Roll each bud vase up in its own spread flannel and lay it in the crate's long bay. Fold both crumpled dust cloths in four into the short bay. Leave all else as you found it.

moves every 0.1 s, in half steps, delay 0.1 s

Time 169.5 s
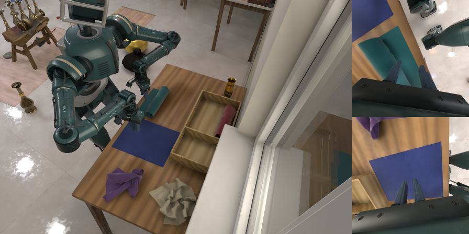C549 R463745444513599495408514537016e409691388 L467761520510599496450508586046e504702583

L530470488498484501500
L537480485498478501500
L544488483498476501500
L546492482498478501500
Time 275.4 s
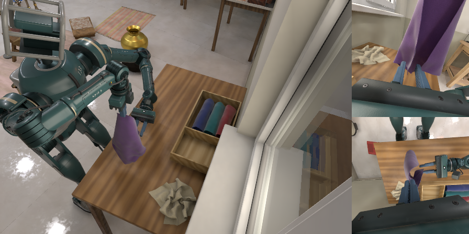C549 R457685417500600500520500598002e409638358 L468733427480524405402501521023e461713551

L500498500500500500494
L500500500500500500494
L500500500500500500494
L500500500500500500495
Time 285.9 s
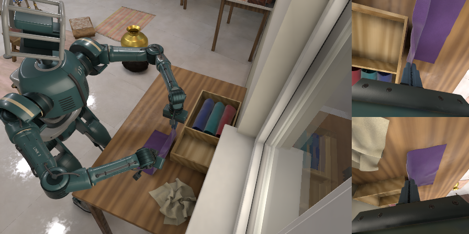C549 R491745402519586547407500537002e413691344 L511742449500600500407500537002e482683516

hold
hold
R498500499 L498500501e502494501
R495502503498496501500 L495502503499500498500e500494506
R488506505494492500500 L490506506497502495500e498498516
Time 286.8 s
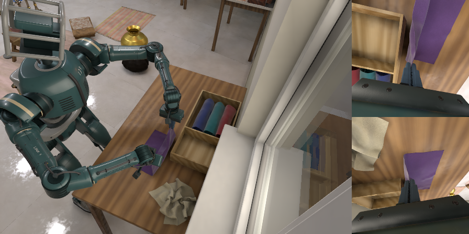C549 R487748404514590541404503527002e414690344 L507745451507600497408507539002e481683523

R480512513487484501500 L480514511496502493500
R480512511487484501500e507490506 L480514511496502491500
R481514509487484501500e507490506 L480514511496502491500
R481514509489484501500e507492506 L481516509496502491500
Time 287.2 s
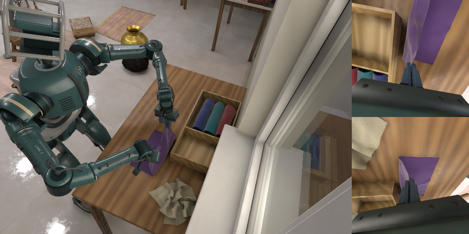C549 R483750406509594534401505515002e415688346 L503748453513599494409514539002e480684528

R483518510489484501500 L483518510496502493500
R483516510487484501500 L483520508496502493500
R483518510487484501500 L483520508496502493500
R483516510487486501500 L483518508494502490500
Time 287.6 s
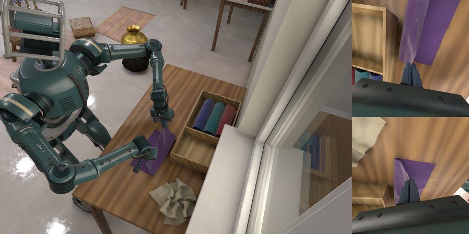C549 R479754408505596526400505503002e418688348 L499752455519598491411521540002e478686532

R483518510487486501500 L483518510494502490500
R483518508487484501500 L483518510496502491500
R483518508489484501500 L485518510496500493500
R483516510490484499500 L483520508496502493500
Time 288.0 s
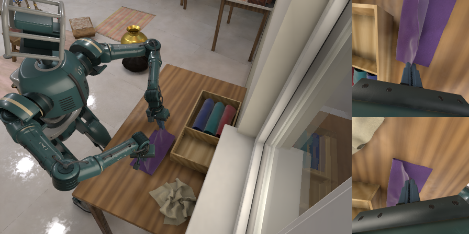C549 R475758410502598518400504491002e420688350 L496756457525596488413528540002e477688536

R483518510488484499500 L483520508496502491500
R483518508489486501500 L483520508496502491500e495504511
R486520507489488501500 L485522508496502493500
R488520507492488500500 L488522507498502493500
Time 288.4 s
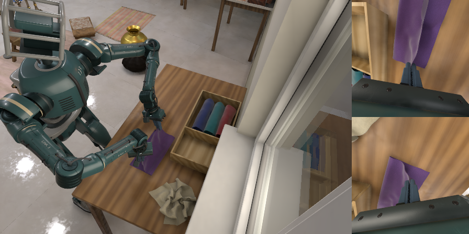C549 R472762412501600510402503481002e422688353 L492760459531594485416535541002e475690539

R490520508492490500500 L488524507497500495500
R488522507494490500500 L488524505497500495500
R488522505492490500500 L486524505497502495500
R490520506494490500500e509498513 L488522505497502495500e489530509
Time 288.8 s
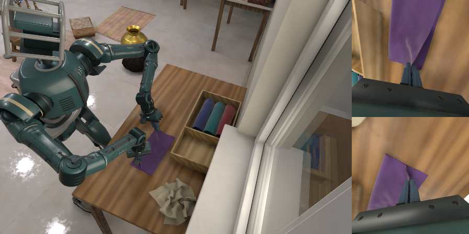C549 R470766413500600505403502474002e423689355 L490765460534592483417538541002e474692540

R492518506494492500500 L490520506497500495500e488530513
R495512503496494501500 L493516504497500495500e489526509
R496508501 L496508501e493518504
L498504501
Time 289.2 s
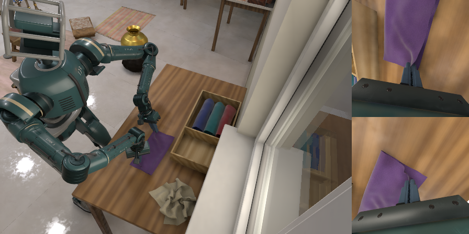C549 R468770414500600501405500469002e425690357 L488769461537591481419542540002e472699542

hold
hold
hold
R500500500498500499500
R496500499498500499532 L500500500500500500528
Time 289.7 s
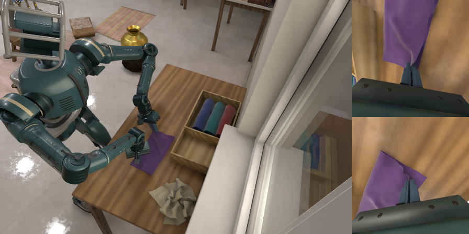C549 R468770414500600500405500469002e425690357 L488769461537591481419542540002e472699543

R492500498
R491500495 L498498501e495510505
R488500497 L498496501e492516508
R488500497 L498498501
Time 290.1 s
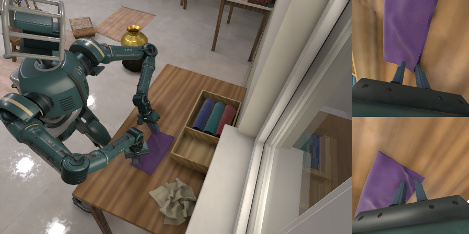C549 R466770413500600500405500469031e424689356 L487769462537591481419542540030e471701543

R489500495 L498498501
R491500495 L498498501
hold
hold
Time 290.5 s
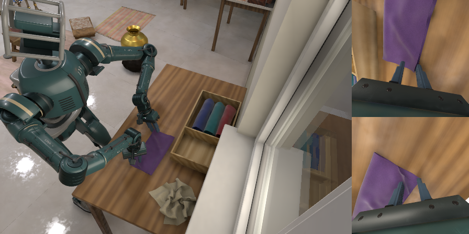C549 R464770413500600500405500469034e423689355 L487768462537591481419542540030e471701544

hold
R500496500500500500497 L498492501500500500512
R498492499 L493484502500502500500
R499486498 L489474501500504500500
R499482498 L490468499502508501500
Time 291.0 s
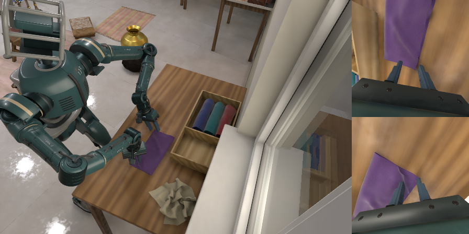C549 R464768412500600500405500469031e423688354 L486765462537591481419542542042e470700545

R499476496 L492472492506516502500
R500472492500502500500 L496482484508524502500
R502470486500504500500 L498490479510530503500
R501472482500506500500 L500496477510532503500
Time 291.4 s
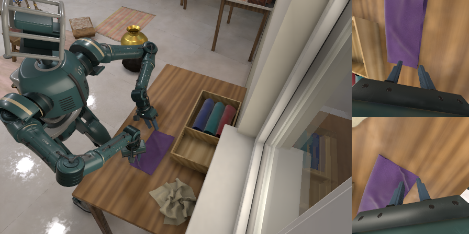C549 R464763411500600500405500470031e422686353 L485761460533592480425539554042e471697544

R501474475500508500500 L502498478510532503500
R502476469500510500500 L502498478510534503500
R501478465500510500500 L502498476512534503500
R502482461500512500500 L502498476512532503500e516486471
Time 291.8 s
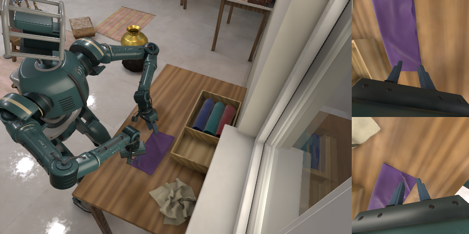C549 R464758405500600500403500476031e419683349 L485760455526594479440533573042e474696540

R503484459500512500500 L501500475509534505500e514486471
R503484459500512500500 L502498478509534505500
R505484460499512502500 L502498478510534503500
R504484462499514502500 L502498478510534503500
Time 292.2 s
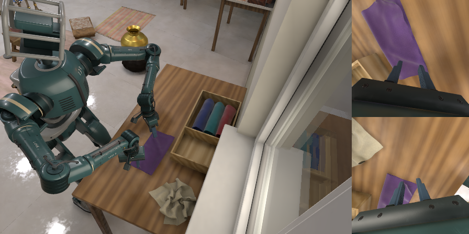C549 R465754396500600500401500485031e413681344 L485760449518597481462524589042e478693532

R504484462500514500500 L502500478510534503500
R503486459500514500500e481486485 L502498478510534503500
R503486457500512500500 L502498478512534503500
R507486458500512500500 L502502476512532503500
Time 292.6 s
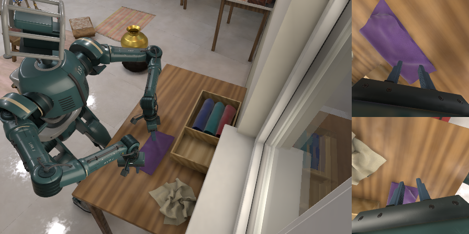C549 R466750387500600500400500495031e409678340 L486759444511598485486516598042e480691525

R509486459500514500500 L502508476510532503500
R511486459500514500500 L502512476510534503500
R514488462500514500500 L501516475510534503500
R518490465500514500500 L501520473510534503500
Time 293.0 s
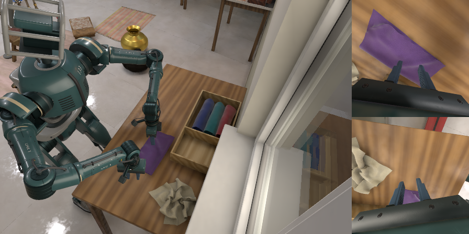C549 R468748379500600501400500506031e406678338 L486762439506599491510509599042e481692516

R519490468500514500500 L502524476509534505500
R516492471500512500500 L502524476510532503500
R515494477498508499500 L502522476510530503500
R511496482498506499500 L501518480508526502500
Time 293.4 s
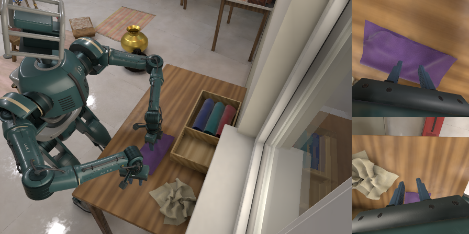C549 R472746373500600500401500514031e406677338 L487767433501600497534502594042e481694507

R509496488500506500500 L502514486506518502500
R506498493 L500508492504512501500
L499504496
hold
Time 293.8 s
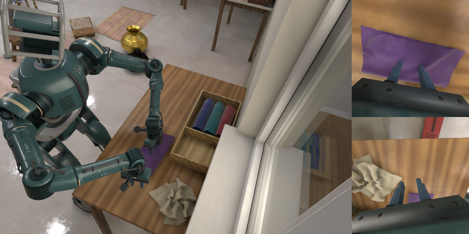C549 R473745371500600500401500517031e406677338 L487769431500600500543500590042e481695503

hold
hold
L502502501
L500508500
L500510500
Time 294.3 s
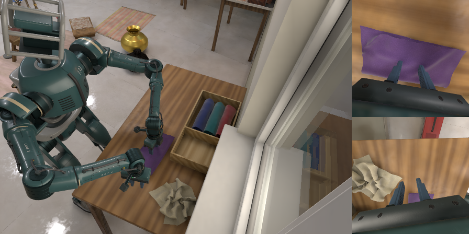C549 R473745371500600500401500517031e406677338 L487770431500600500543500590042e481696503

L501508498
L501508498
L500510500
L500508500
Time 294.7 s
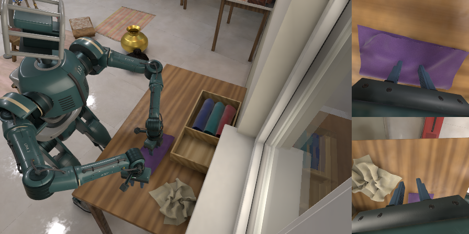C549 R473745371500600500401500517031e406677338 L487772431500600500543500590042e481697502

L500506500
hold
hold
L499506502
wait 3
L500506500500500500494
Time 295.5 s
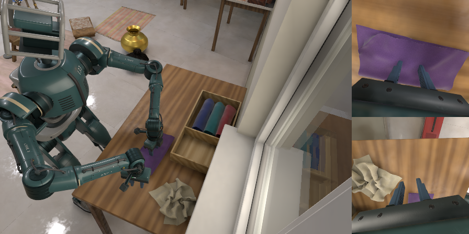C549 R473745371500600500401500517031e406677338 L487772431500600500543500590042e481697502

hold
L499508502500500500494
hold
L498506501500500500494
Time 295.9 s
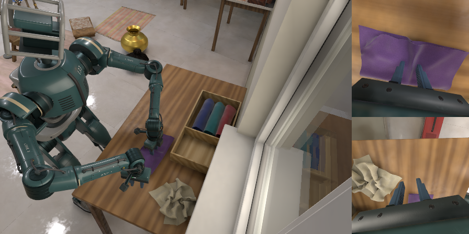C549 R473745371500600500401500517031e406677338 L487772431501600500543500590031e481697502

hold
L499506502502500501494
hold
L500508500500500500494
